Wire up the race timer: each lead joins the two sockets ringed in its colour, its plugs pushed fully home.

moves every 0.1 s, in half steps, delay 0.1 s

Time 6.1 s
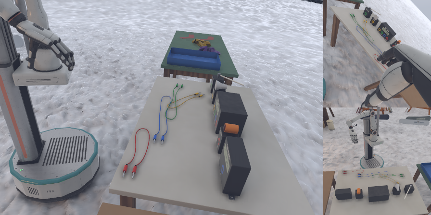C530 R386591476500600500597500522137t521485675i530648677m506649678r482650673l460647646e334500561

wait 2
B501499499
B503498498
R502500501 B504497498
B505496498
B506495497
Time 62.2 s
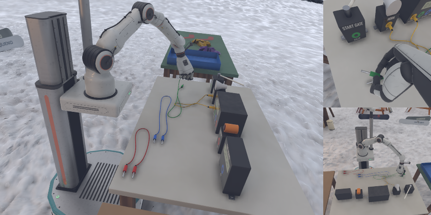C530 R562659634505585553547545424000t525552654i526581657m509564589r485561580l469560572e479539555

R542514492525546509500
R541516493526546508500
R539518492527546506500
R536520493527546502500
R537522491526544499500
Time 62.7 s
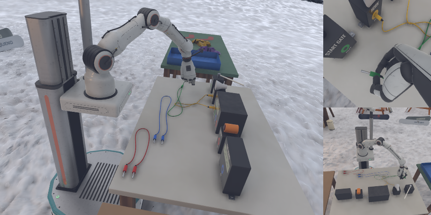C530 R575663634526571565507566425000t525552654i526581657m509564589r485561580l469560572e487546553

R535524492524538498500
R534524494520532498500
R534528494513520498500
R532528493505508499500
R520518493501502498500
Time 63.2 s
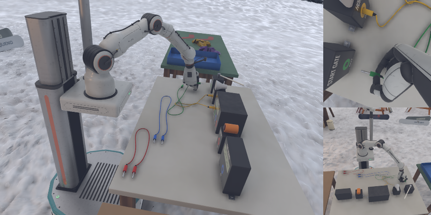C530 R587671633546560566487578439000t525552654i526581657m509564589r485561580l469560572e491552553

Rt501510496
Rt501511495
Rt500508497i501492496r500501499
Rt500505498i500494498
hold
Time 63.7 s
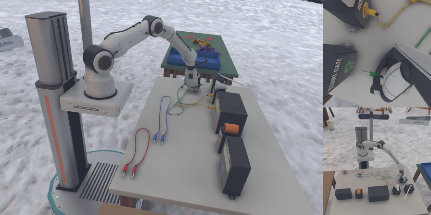C530 R589672632547559566487578439000t525551654i526581657m509564589r485561579l469560572e493555553

hold
R496496500i501494497
hold
hold
hold
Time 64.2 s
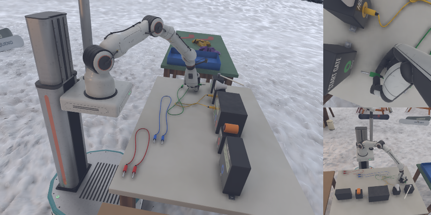C530 R588672632547559565487578439000t524551655i526581657m509564589r485562579l469560572e493555553

R510494499502506504500
R520492498505510507500
R525492496504512509500t501507497
R525492496504510509500t501508497i502492496
R525494496t501509496i502491495
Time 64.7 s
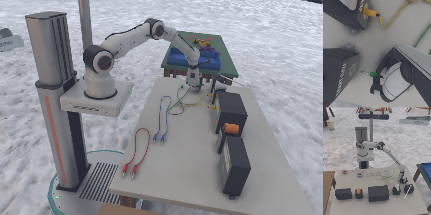C530 R593671632548560563478578442000t524551655i526581657m509564589r485562579l469560572e495559552

R524496495502502501500t501510496i502490495
R519498495t501511495i502489494
R515496495t501508497i501492497
R511498497t501506497i501494497
R508496498
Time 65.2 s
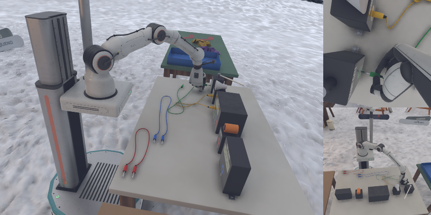C530 R599671631548561563476578443000t524551655i526581657m509564589r485562579l469560572e498564552

R506498497
R504496498
R504496498
hold
R501498498
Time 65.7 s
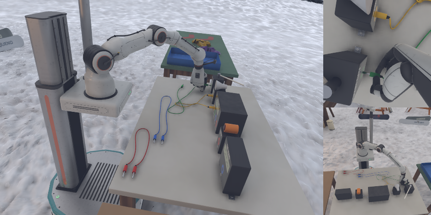C530 R601671631548561563476579443000t525551655i526581657m509564589r485562579l469560572e499566552

hold
hold
hold
R499496497
R503492495
R504492493
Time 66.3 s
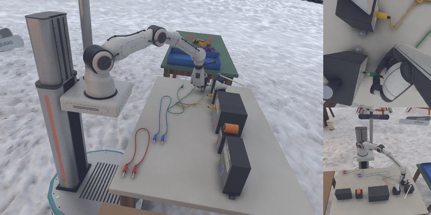C530 R601671631548561563476579443000t525551655i526581657m509564589r485562579l469560572e499567551

R505494496
R505500499
R504504500t501507497i501493497
R502506501t501509497i501492496
R503502499t502510496i502491495
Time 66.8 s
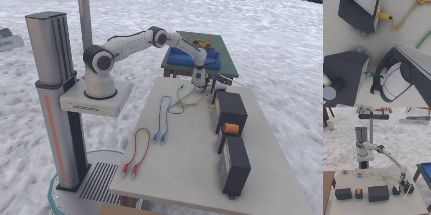C530 R603671631548560563476579443000t524551654i526581657m509564589r485562579l469560572e500569551

Rt502511495i502489495
R502496497t502512495i502489495
Ri502488494
Rt503513494
R500498496
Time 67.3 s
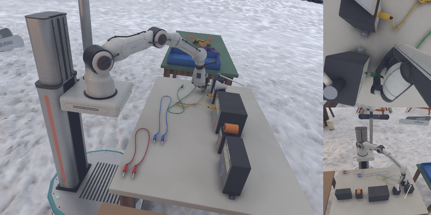C530 R603671631548560563476579443000t523552655i526580656m509564589r485562579l469560572e500569551

hold
hold
hold
R505498496t504522488i504480488m500499502r500499501l501499502
R510498494t506531482i506472481m500499501l501499501
R515498495t506531481
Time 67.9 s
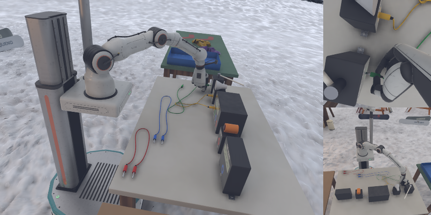C530 R604671631548560563477579443000t523552655i526580656m509564589r486561579l469560572e500570551

R517500494i507471480m500501499
R520500493r500501499
R523498492
R523498492
R520498493
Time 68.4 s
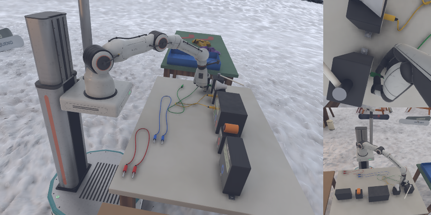C530 R607671630548561563477578443000t523553654i526580656m509564589r486561580l469559573e502575551

R523496492
R526496492
R522494490
R519492490499500497500
hold
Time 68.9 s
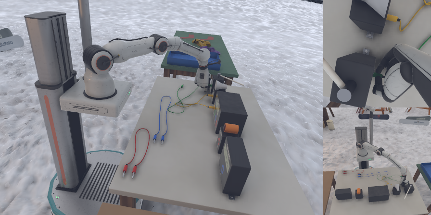C530 R608671630548561563476578443000t519554653i526581656m509564589r486561580l469559573e502578551

hold
R518492489501500498500
hold
R519492490501500498500
hold
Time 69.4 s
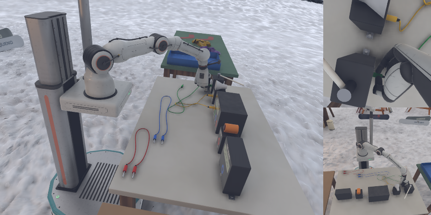C530 R609671630549561562476578443000t518554653i526581656m509564589r486561580l469559573e502578551

hold
R512492491t510525487i506474484m500500499r500501499l500501499
R504492493t509521489i505478487m500500498r499501498
R496494495t509517492i504482490l500501499
R490494497t508513494i503486492
R490494497t507511495i502488494
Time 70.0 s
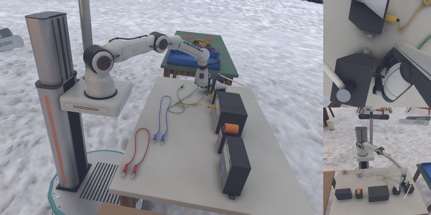C530 R608670630550560562477579443000t519553654i526580657m509564588r485562579l468560572e502575551

Rt506510495i502489494m500500501
R493496496t505509496i502490495
Rr500500501l501499501
Rt504508496i502492495
Rt501504498i500496498r500499500l501500500
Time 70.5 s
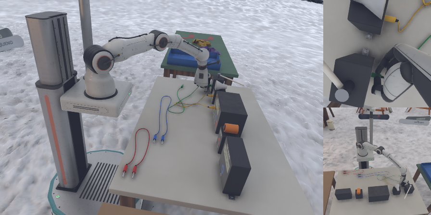C530 R608670630549560563477579443000t522552655i526580657m509564588r485562579l468560572e501573551

R497496498t499500500i499500500r500500499l500501499
Rt499499500i499501500
Rt500498500i500502500
Rt500497500i500503500
Rt500496500i500504500
Rt501495500i499507499m500498507r500500504l500499502
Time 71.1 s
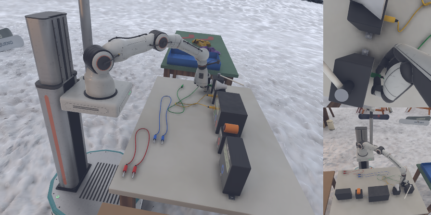C530 R607670630549560563477579443003t522550655i526583657m509564588r485561578l468560571e501573551

R497496498t502496500i499505499m500497510r500498505l501498505
R497484498i499502499m500498512r500496510l501497506
R494468499m500500509r500498505l502497509
R476454502t501500500i500499500m500500503r501496506l501499504
R458448506t501499500i500499500m500500503r500498505l501500502
